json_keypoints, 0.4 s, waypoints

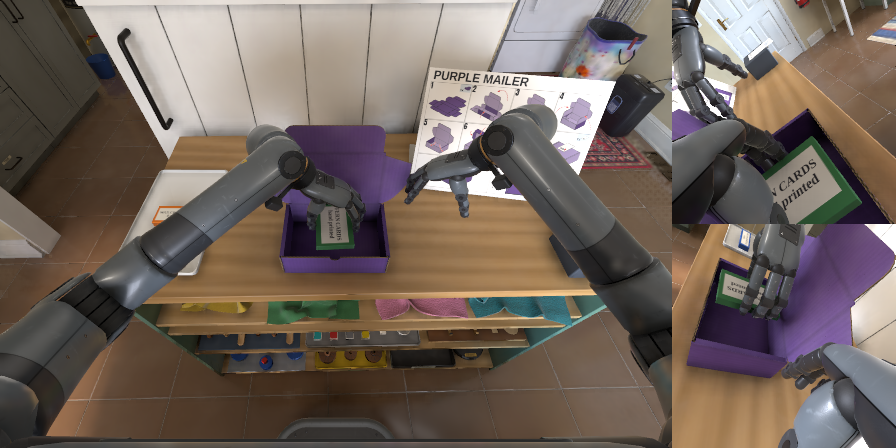R 558 -217 968, -8 -8 -99, 49 87 -11, 96, tips 17 -13 122, 29 106 123, 6 107 124, -18 107 121. L 528 6 937, 0 0 -100, -5 100 0, 75, tips 17 -3 124, 28 -94 125, 6 -94 125, -17 -94 121. Base. Head 0 53. Camera 124 0 1465, 61 0 -80, 0 -100 0
{"right": {"points": [567.7, -207.1, 1087.4, 530.1, -266.8, 974.4, 586.9, -166.4, 962.0], "thumb": [17.0, -12.7, 121.8], "index": [29.1, 106.0, 123.5], "middle": [5.6, 107.0, 124.4], "ring": [-18.0, 107.4, 120.7]}, "left": {"points": [528.1, 5.2, 1057.3, 525.4, 53.0, 937.4, 530.0, -41.9, 937.1], "thumb": [17.0, -2.7, 124.5], "index": [27.9, -93.8, 125.4], "middle": [5.6, -94.4, 124.7], "ring": [-16.8, -93.8, 120.8]}, "base": [0.0, 0.0, 0.000], "head": [0.000, 0.919]}

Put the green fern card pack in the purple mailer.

{"right": {"points": [567.6, -207.2, 1087.3, 530.2, -266.9, 974.2, 586.9, -166.5, 961.9], "thumb": [17.4, -12.9, 122.0], "index": [29.3, 105.9, 123.8], "middle": [5.6, 106.8, 124.4], "ring": [-17.5, 107.2, 120.7]}, "left": {"points": [531.4, 2.2, 1001.5, 530.4, 42.8, 881.7, 533.0, -37.5, 881.4], "thumb": [16.8, -16.7, 125.1], "index": [27.1, -86.3, 126.2], "middle": [5.6, -91.4, 124.7], "ring": [-16.9, -90.4, 121.0]}}
